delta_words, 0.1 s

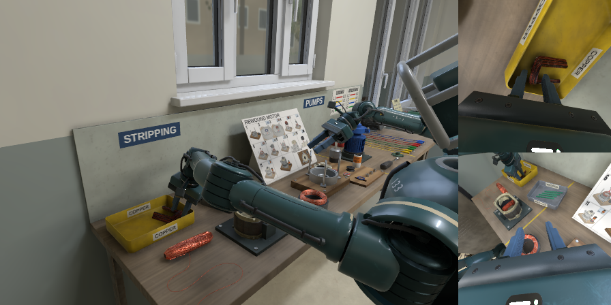R 300 300 930, -79 61 -11, -14 0 99, 44. L -164 479 806, -34 93 16, -84 -37 40, 31. Base. Camera 521, 0 32 95, 100 0 0

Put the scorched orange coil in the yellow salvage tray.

R right 0 L right 25 up 44 near 1 ccw 6 tipright 1 B500500500
